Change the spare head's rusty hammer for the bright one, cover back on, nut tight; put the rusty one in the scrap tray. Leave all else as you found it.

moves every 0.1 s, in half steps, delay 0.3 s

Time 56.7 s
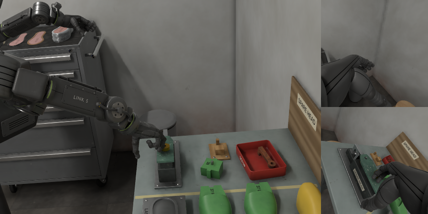C528 R478659483501600500587499549052t513504605i519569605m503567604r492534556l482533550e406574438 L414613648572565475465503406081t513510603i518411604m503411605r489410602l476412586e305615648

R540506497m501515502
R540504475m500513501
R536502456
R520500452m498499500
R505498456m499494500
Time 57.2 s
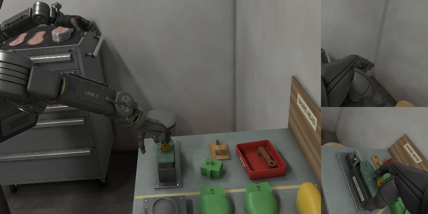C528 R483659488500600500587500550060t513504605i520574605m508579606r492534556l482533550e413575438 L414614648572565475465503406081t513510603i518411604m503411605r489410602l476412586e305615648

R489498463m499493500
R476500470i499494501
R468500484i499493501
R462498498i500491501
R459498521i501491501
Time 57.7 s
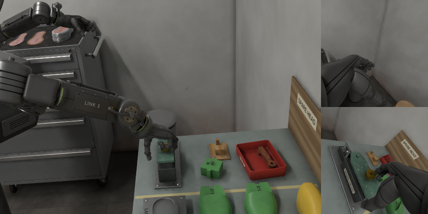C528 R487660479500600500587500549062t513504605i520580605m505576606r492534556l482533550e411578436 L414613648572565475465503406081t513510603i518411604m503411605r489410602l476412586e305615648

R459500541i502493501e500470520
R468500551i502497500e508486509
R484502549i502501500e516504499
R502502545i501504500m502505500
R517504537i501505500m502510501
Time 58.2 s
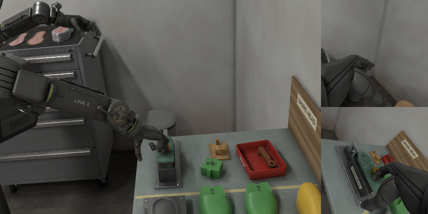C528 R480659480501600500587500549055t513504605i519569606m503573606r492534556l482533550e407574437 L414613648572565475465503406081t513510603i518411604m503411605r489410602l476412586e305615648

R528506526m503514501
R537506509m502517501
R543506483m501519501
R540504464m500513500
R527500454m498504500
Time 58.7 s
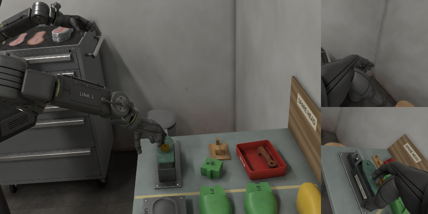C528 R480659488501600500587499549054t513504605i520574606m507567605r492534556l482533550e410576437 L413613648572564475465503406081t513510603i518411604m503411605r489410602l476412586e305615648

R510498453m498495500
R496498459i499498500m498492500
R483498466i498495500m499493500
R472498477i498493500
R463498491i499492500
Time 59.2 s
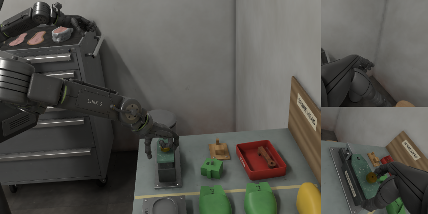C528 R487660481500600500587500550064t513504605i521580605m506580605r492534556l482533550e413578436 L414613648572565475465503406081t513510603i518411604m503411605r489410602l476412586e305615648

R459500512i500492500
R457500534i501493501
R464500546e506476517
R477500551e510500501
R494502548i502503500e518518493
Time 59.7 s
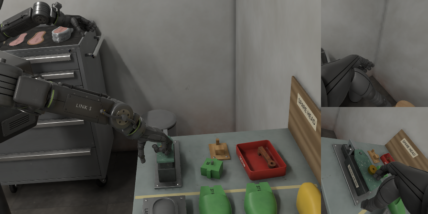C528 R482660478500600500587500549057t513504605i517572605m505575605r492534556l482533550e407577435 L414613648572565475465503406081t513510603i518411604m503411605r489410602l476412586e305615648

R510502544i501504500m503508501
R525504531m502512502
R534506517m503515502
R544506496i500501500m502518502
R550504482m500515501
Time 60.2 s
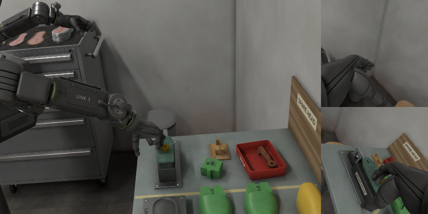C528 R479659487501600500587499549052t513504605i520573606m505564604r492534556l482533550e408576436 L413613648572565475465503406081t513510603i518411604m503411605r489410602l476412586e305615648

R547498485m499508500
R537494500m498497500
R523492509m498493500
hold
hold
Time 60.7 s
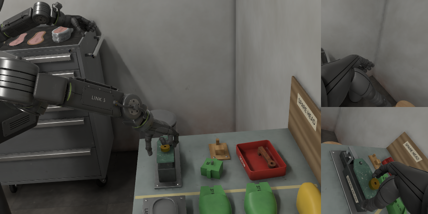C528 R488660486500600500587500549062t513504605i520574606m507583606r492534556l482533550e415578437 L415613648572565475465503406081t513510603i518411604m503411605r489410602l476412586e305615648

hold
hold
R473502501
R453504501
R465504484
R492500466
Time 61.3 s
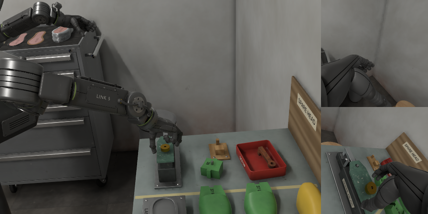C528 R490659487500600500587500549059t513504605i520574606m505575606r492534556l482533550e418579437 L414613648572565475465503406081t513510603i518411604m503411605r489410602l476412586e305615648

R509500455m500499499
R507500453m500497499
R495500458i499497500
R483500466i498494500
R472500477i498492500
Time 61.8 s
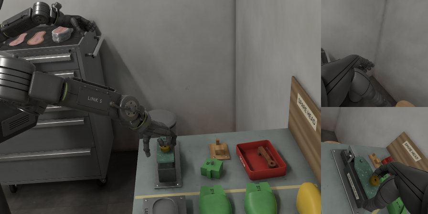C528 R486660484500600500587500550061t513504605i521577605m505576606r492534556l482533550e413577437 L414614648572565475465503406081t513510603i518411604m503411605r489410602l476412586e305615648

R466498491i499491500
R462498510i501491501
R460498528
R466500542e503476514
R476500549i502500500e508496503
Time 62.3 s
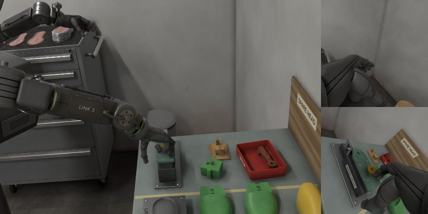C528 R484660477500600500587500549059t513504605i518576605m505575605r492534556l482533550e407579435 L414613648572565475465503406081t513510603i518411604m503411605r489410602l476412586e305615648

R490500547i501503500e517512494
R507502541i500504500m502507501
R521504530i500504500m502510502
R531504520m502512502
R537504503m501515502
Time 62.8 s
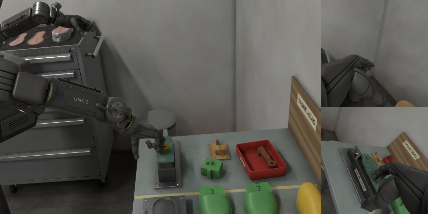C528 R478660484501600500587500549052t513504605i520570605m504567604r492534556l482533550e407576436 L414613648572565475465503406081t513510603i518411604m503411605r489410602l476412586e305615648

R540504486m500514500
R540502464
R539498456m498502499
R533496485m499495500
R525494520m499493500
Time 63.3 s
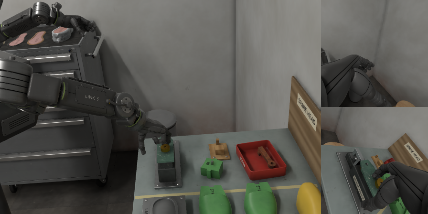C528 R483660488500600500587500550061t513504605i520574605m508580606r492534556l482533550e413578436 L414614648572565475465503406081t513510603i518411604m503411605r489410602l476412586e305615648

R517496531
hold
R500498508
hold
hold
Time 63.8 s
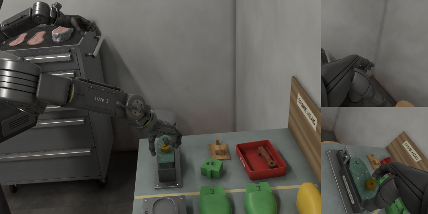C528 R490660486500600500587500549059t513504605i520575605m506576605r492534556l482533550e418579437 L414613648572565475465503406081t513510603i518411604m503411605r489410602l476412586e305615648

hold
R499500499500476500500t500504500i500495500m500495500
R500500497500452500500
R499500499500434500500m500495500
R499500501501430499500t499504500i500495500m500495500
